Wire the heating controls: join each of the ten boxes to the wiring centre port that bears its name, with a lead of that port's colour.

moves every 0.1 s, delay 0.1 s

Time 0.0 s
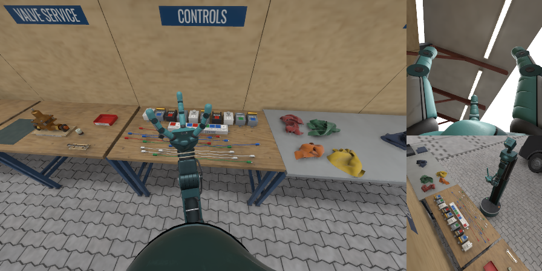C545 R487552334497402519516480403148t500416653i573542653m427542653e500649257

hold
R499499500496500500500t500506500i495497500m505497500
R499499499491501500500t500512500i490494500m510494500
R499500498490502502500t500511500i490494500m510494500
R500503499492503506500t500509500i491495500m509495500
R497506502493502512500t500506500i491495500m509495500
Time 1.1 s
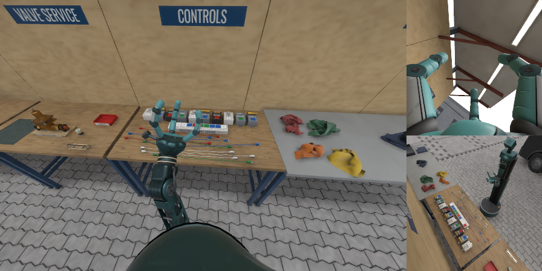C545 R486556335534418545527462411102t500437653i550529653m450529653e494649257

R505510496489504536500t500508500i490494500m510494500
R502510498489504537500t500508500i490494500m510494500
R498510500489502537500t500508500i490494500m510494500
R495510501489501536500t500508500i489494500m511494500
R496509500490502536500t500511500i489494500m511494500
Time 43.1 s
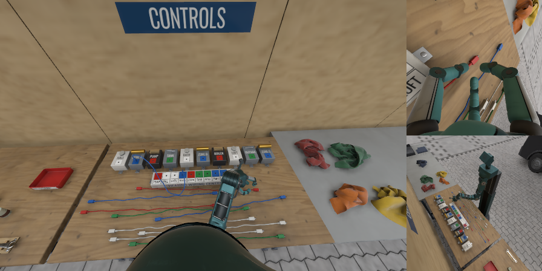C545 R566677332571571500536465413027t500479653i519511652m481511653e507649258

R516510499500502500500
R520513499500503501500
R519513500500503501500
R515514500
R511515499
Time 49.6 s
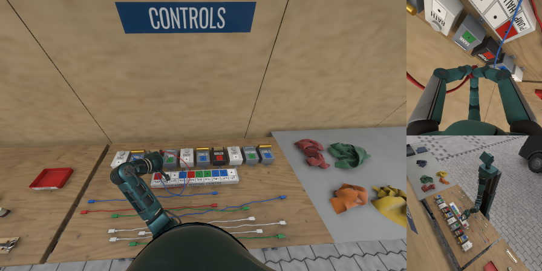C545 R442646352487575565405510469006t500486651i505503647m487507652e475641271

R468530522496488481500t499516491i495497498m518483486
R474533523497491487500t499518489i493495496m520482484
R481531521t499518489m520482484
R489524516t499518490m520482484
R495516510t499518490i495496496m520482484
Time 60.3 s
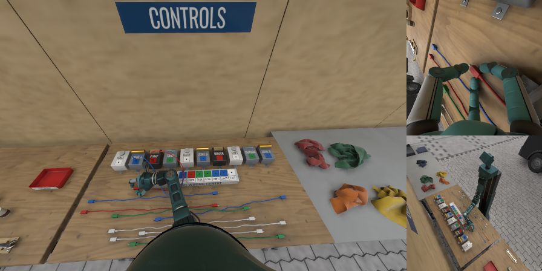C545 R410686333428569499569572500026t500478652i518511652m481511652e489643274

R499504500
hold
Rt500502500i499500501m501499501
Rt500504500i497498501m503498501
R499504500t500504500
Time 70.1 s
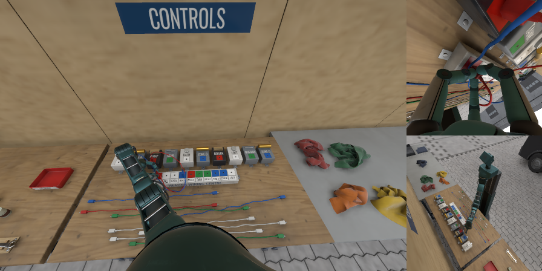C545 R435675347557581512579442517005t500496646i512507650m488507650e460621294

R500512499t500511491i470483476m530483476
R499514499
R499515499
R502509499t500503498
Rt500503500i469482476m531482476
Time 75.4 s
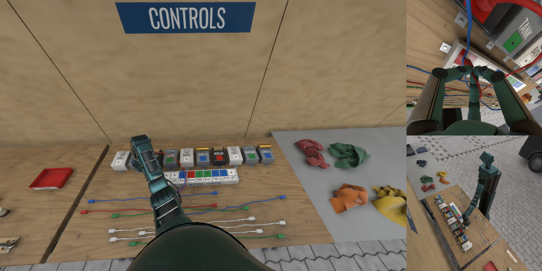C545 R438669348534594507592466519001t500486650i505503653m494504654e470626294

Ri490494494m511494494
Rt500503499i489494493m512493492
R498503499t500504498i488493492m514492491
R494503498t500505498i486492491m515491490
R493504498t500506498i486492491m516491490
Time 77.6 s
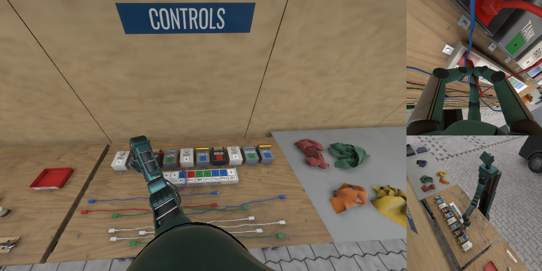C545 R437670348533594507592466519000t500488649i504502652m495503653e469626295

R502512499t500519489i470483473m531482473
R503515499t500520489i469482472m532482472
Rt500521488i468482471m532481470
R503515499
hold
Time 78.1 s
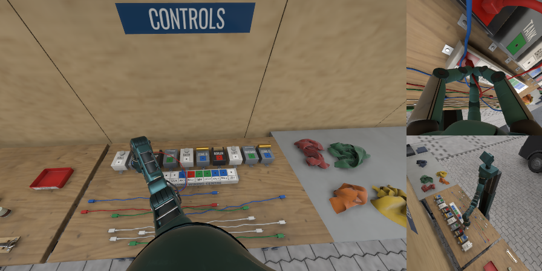C545 R437670348533594507592466519000t500488649i504502652m495503653e469626295

hold
hold
R501507500i468481470
R501502500
R500500500500500500500t500514492i478487480m523487480
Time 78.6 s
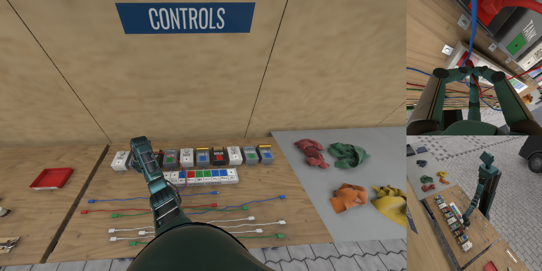C545 R437670348533594507592466519000t500488649i504502652m495503653e469626294

R500499500t500501499i497499494m503498494
R500498500t500492503i512507500m489507500
R501497500t500490504i515509501m486508500
R500496500t500490503i516509502m485508501
R500495500t500496501i508504501m492505501
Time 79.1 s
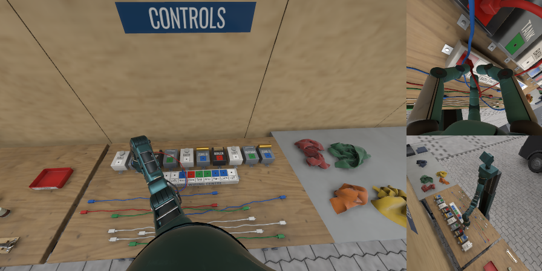C545 R437669348533594507592466519020t500480652i515509652m485509652e470627294

R498490500t500499500i502501500m498501500
R497484499t500502500
R496476499
R495471499m501499500
R494466499
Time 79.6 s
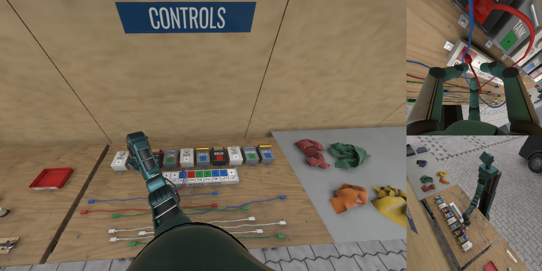C545 R436661347533594507592466519027t500479653i519511652m481511652e468625295

R495467499500501500500
R501476498504505503500
R509489497509510507500
R520494493513513509500
R528492490516514508500
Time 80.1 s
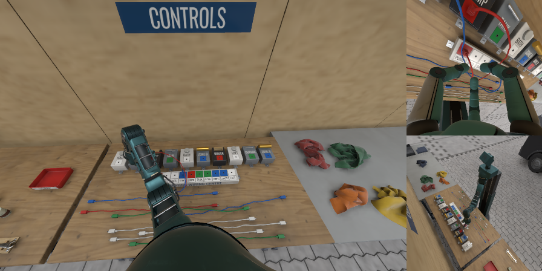C545 R437650346528595512596471507027t500479653i519511652m481511652e468624295

R540493485517518503500
R550498482515523498500
R556505480512525493500
R559511480510526490500
R560516480508527488500
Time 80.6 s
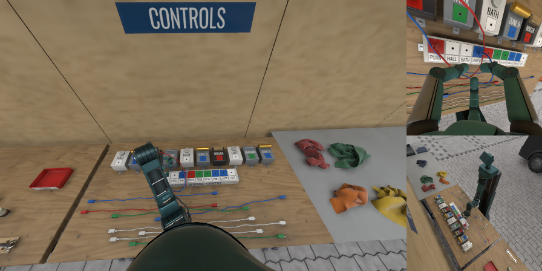C545 R460649339535590526591475467027t500479653i519511652m481511652e479639281

R560520481507527487500
R559525482506526487500
R557529483506526487500
R555534485506524487500
R552537487506520488500
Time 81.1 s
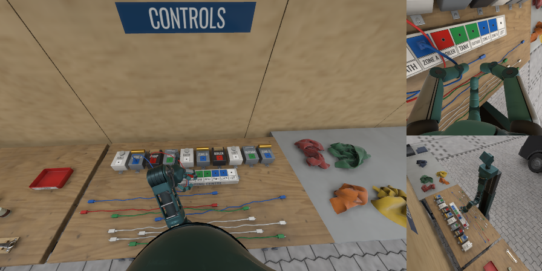C545 R491660329562578513559465427027t500479653i519511652m481511652e491647263

R543537489504513492500
R533533492502507496500
R521523495501502498500
R511513498
R504505500
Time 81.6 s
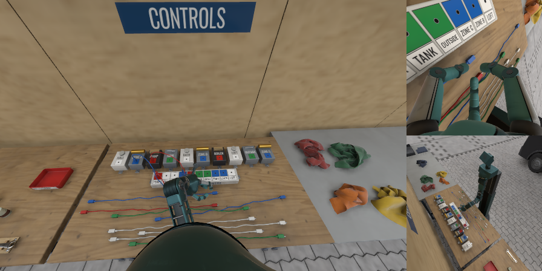C545 R508675325571571506543464417027t500479653i519511652m481511652e499650250

R501502500
hold
hold
hold
R512511502500496500500
R523522504500493501500
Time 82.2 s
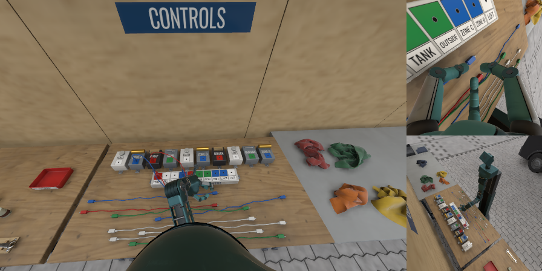C545 R509676325571570507543464417027t500479653i519511652m481511652e500650249

R523525502500494501500
R514519502
R507514501
R505510501t500503500i498499501m502499501
R503506501t500505500i497498501m504498501
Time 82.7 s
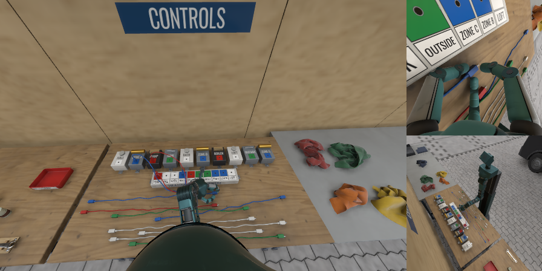C545 R518686327570571512549465420026t500480652i519511652m481511652e502650243

R502505500t500504500i496498500m504498500
R501507499t500500501m501499500
R501509499t500503498i493496496m505497497
Rt500507496i488493493m511494494
R501507499t500510495i485492492m515492492
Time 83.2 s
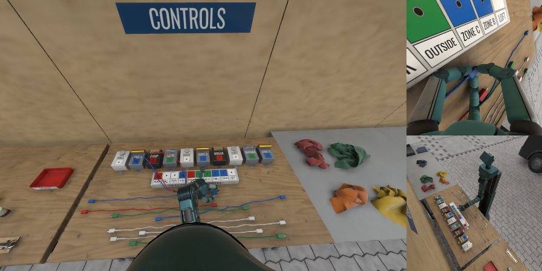C545 R518687328570570513549466420014t500486651i513507651m486508651e502650243

R501500499i490494494
R500490499i494497497
R497478499
R493470499t500506497i503502502m509494495
R494479498m509494495
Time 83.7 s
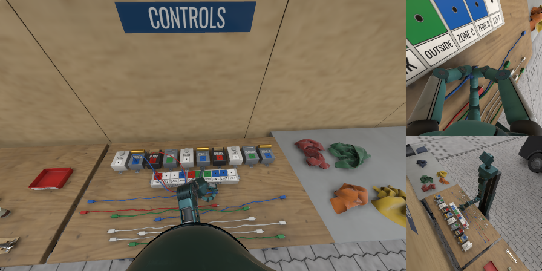C545 R517681326569571512549465420006t500486651i504502646m487508651e502650243

R497491499t500507497m509494495
Ri501500501m509494495
Rt500505498i501500500m506495496
Rt500503499i502501501m504496498
R501492501500500501500t500506497i499500499m507494496
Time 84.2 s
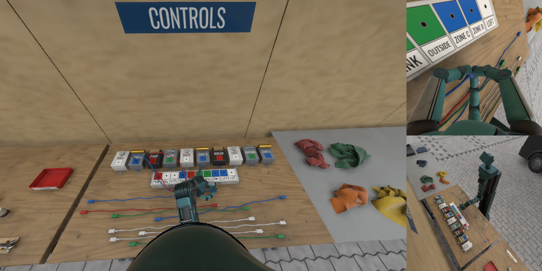C545 R516678326569571511549465420009t500485651i507504648m487508651e502650244

R502479502500501505500i498499499m508494495
R503468503501504512500t500508497i497498499m509493495
R504465505502507521500i496498498m510492494
R505467506502508526500t500510496i495497498m513491493
R507469506503508528500t500512494i494496496m515490491
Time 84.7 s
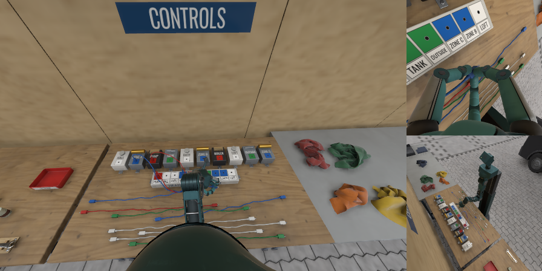C545 R517666328554584509550477417008t500486652i506503647m487508651e501650251

R508470507503508528500t500514493i492496495m517488489
R509471509504508528500t500512493i495497497m516489490
R510474512504507528500t500514493i495497497m517488489
R512476515503507529500t500512494i498499499m515489491
R513482517503506529500m515489490
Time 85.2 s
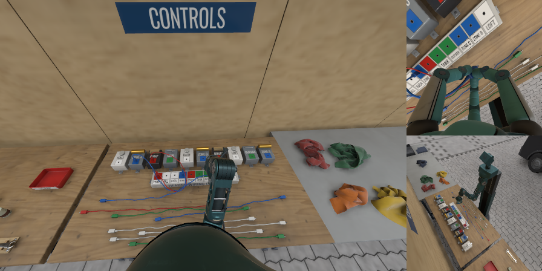C545 R520652332508599511543506410006t500486651i504502646m487508651e508646268

R514490519503506529500m515489490
R513501519503506529500m515488490
R512511520502506529500m515488490
R510522521502505527500t500514492i496498498m517487488
R508532523502504523500t500513493i497498499m516487489
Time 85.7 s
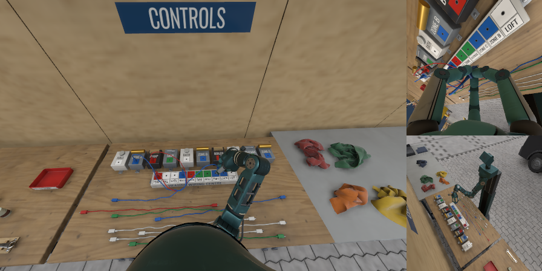C545 R525651342460590515524527407006t500486651i504502646m487508652e521642274

R507538524502503516500t499515491i495497497m518486487
R505539522t499517490i493496496m520485485
R503532517i493496495m521484484
R501520510t499517490m521484484
R500509505t499517490m521484484
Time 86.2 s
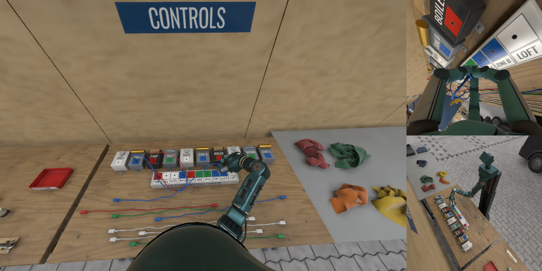C545 R527667353444581518515532406005t500487651i503502646m487508651e524641274

Rt499512494i499500500m515487490
R500501500t499512494m514487490
Rt499512494m514487490
Rt499512493m515486489
Rt499512493i500500501m515486489
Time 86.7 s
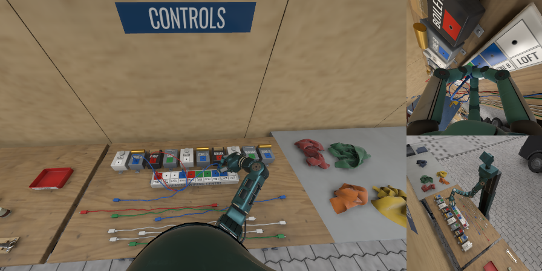C545 R528669353444581519515532407006t500486651i504502646m487508651e524641274

Rt499513493m515486489
Rt499513493m515486489
Rt499513493m515486489
Rt499513493m515486489
Rt499513493m515486489
R499502500500501502500t499513493m515486489
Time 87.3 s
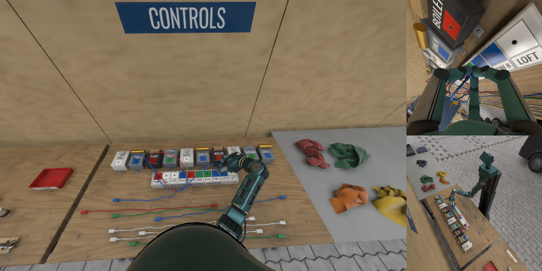C545 R528669353444581519515532407006t500486651i505503648m487508651e524641274

R499507498501502505500t499513493m515486489
R498510497501501506500t499513493m515486489
R496509498501500504500t499513493m515486489
R494506499t499513493m515486489
R493505499t499513493m515486489
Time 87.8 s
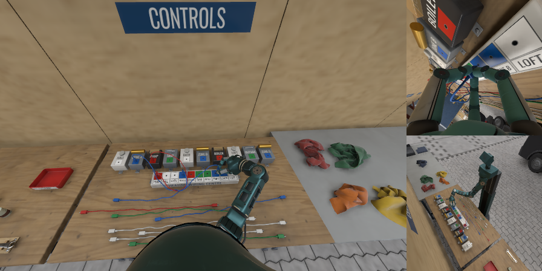C545 R527672353440577520512534407006t500486651i505503648m487508651e524642273

R493504498t499513493m515486489
R494504498t499513493m515486489
R496503499t499513493m515486489
R498503500t499513493i500500499m515485489
R499504500t499514492i498499498m516485488
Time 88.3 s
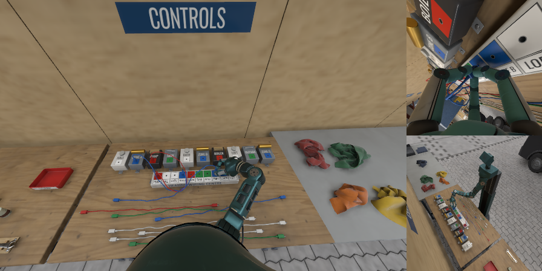C545 R524674352440577520512534407007t500486651i505503648m487508651e522643271

R500506500t499516491i496497497m518483486
R500506500t499517490i493496496m520482484
Rt499518490m521482484
Rt499518490m521482484
Rt499517490m521482484
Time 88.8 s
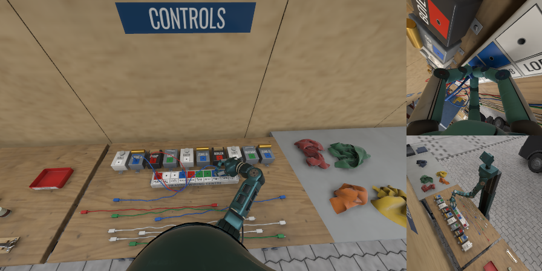C545 R524675352439577521512535407006t500487651i505503647m487507651e522643271

Rt499517490m521482484
R499504500498500496500t499525484i485491489m529478475
R499504501496500490500t499526482i483490487m530477472
R498505501495500487500t499527482m531477471
R498506501495500487500t499526482m531477471
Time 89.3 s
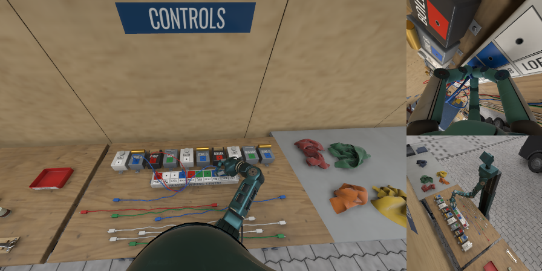C545 R524675352444580519514532406005t500487650i503502647m487507651e521643272

R498507500496500490500t499526482m531477472
R499509500t499526483m530477473
R499511500t499525484i485492489m530477473
R499511500t499525483m530477472
R499510500t499526482m530476472
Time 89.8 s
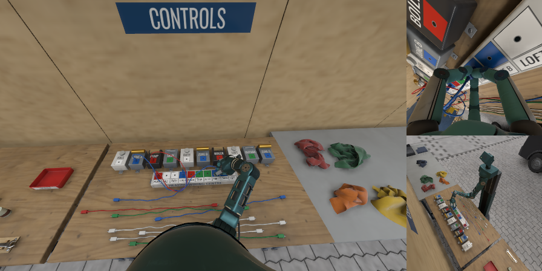C545 R524676353455588516518526405004t500487650i503502646m487507651e519644272

R499510500499500499500t499526482i486492490m530476472
Rt500524484i481489482m532482474
hold
hold
R499505500499500500500
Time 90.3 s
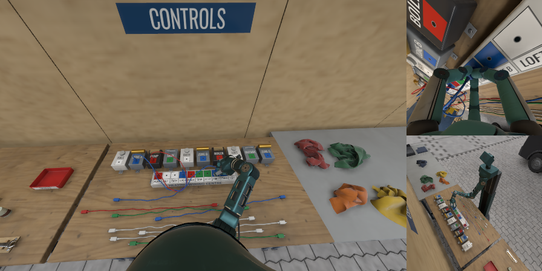C545 R524677353455588516518526405003t500487650i502501645m487507651e519644272

R500502501500500500500t500519489i486492488m525485482
R500500501t500507497i495497497m509495496
R500499501t500499500i501500500m500500501
R499498501m499500500
R499498500t500499499i502501500m499501499
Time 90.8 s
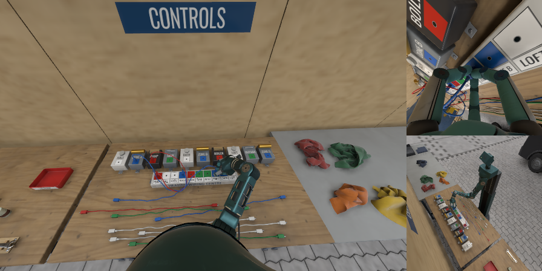C545 R524676352455588516517526405006t500485651i502501645m486508652e519644271

R499497500t500498500i503502501m499501499
R500494500t500498499
R502489500
R504484499
R506477498t500500501i503502501
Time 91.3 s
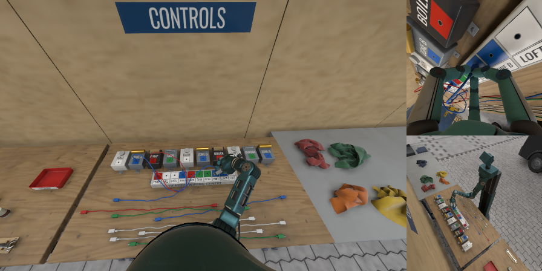C545 R524673352455588516518526405011t500483650i505503646m484509651e519644272

R507471498t500498502i508505504m499501501
R508467497t500497502i510506505m498501501
R505467496501499500500t500497501i509505504
R487470493505493499500i506504503
R467475490510486497500t500498501i504502502
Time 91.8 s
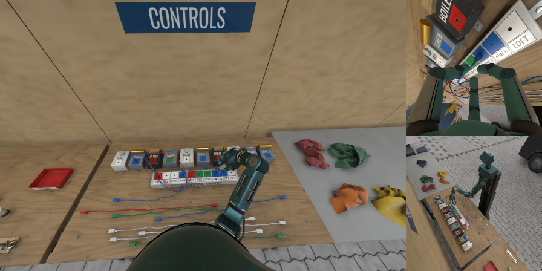C545 R527657350455588517519528406022t500480652i515509651m483510652e523641275

R454480487514478494500m499501500
R450482487518473492500
R451487487520471492500i501501500
R452491488521471493500
R454495488521471493500
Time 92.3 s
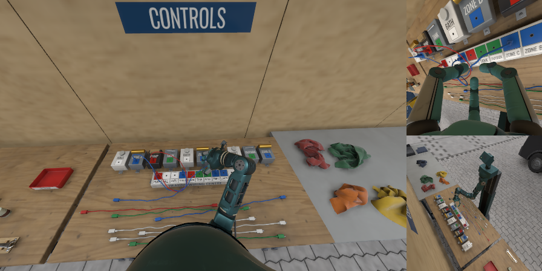C545 R504648344457587524558547433026t500478653i518510652m482511652e516644271

R453498487520471493500
R453502487520471493500
R453504487521471493500
R453507487522471493500
R454508487522471493500
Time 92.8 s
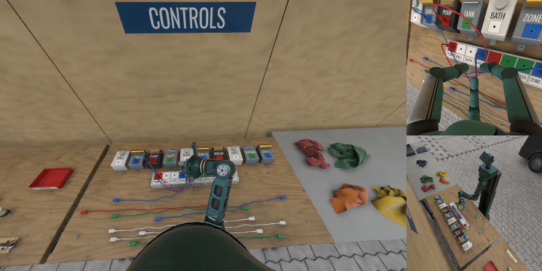C545 R480648338454582533585552490026t500478653i518511652m482511652e508647265

R454509487521471494500
R454509487521471494500
R454509488522471494500
R454509488522471495500
R455509488522471495500
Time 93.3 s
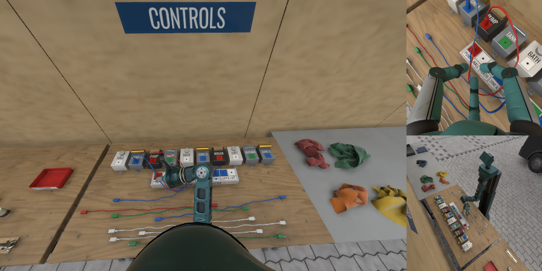C545 R456653331445574538579533551026t500478653i518511652m482511652e502648261

R455509488522472495500
R455510489522471496500
R454512489522471496500
R455514489522471496500
R454516489522471495500
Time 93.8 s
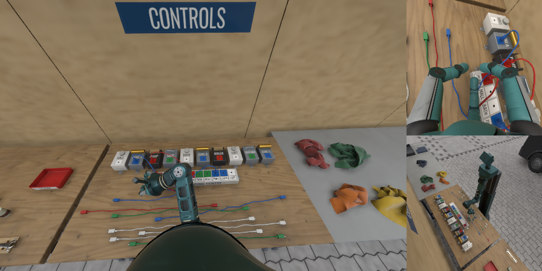C545 R432658325432565534544499590026t500478653i518511652m482511652e497648263

R455518490521471495500
R454521490521470495500
R453526490519469494500
R454528491515470493500
R461525492508477492500
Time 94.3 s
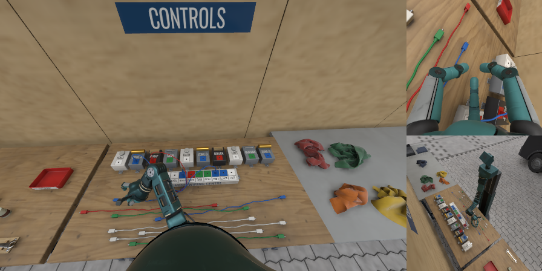C545 R408669319424562518492464593026t500478653i518511652m481511652e487645270

R471519494502485492500
R483511497499492494500
R492504499499496496500
hold
R500500500
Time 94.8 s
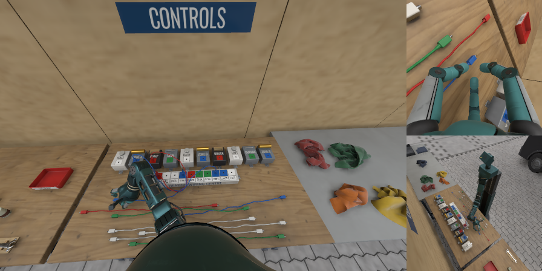C545 R397676316428569504470463588026t500478653i518511652m482511652e475638278

hold
hold
hold
R486510501499497499500
R473520501498495498500
R474523501499496498500
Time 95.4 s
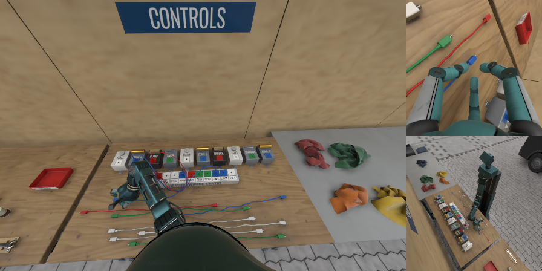C545 R396678316428570503468464588026t500478653i518511652m482511652e473637279

R484520500500498499500
R492514500
R496509500t500503500i498499500m502499501
R499505500t500505500i496498500m503498500
R499506501m504498500
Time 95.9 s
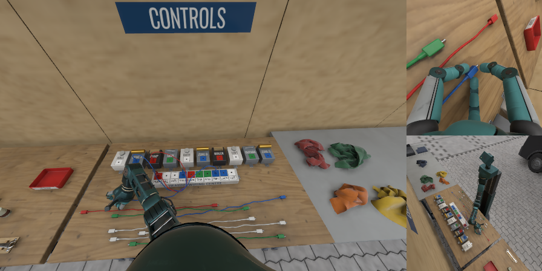C545 R387686316429571499464465586024t500481652i518511652m482511652e466632284

R499507501t500499500i499500500m501500500
R500509501t500503499i494496497m506497498
Rt500507496i488493493m511494494
Rt500510495i485491491m515492492
R501504500
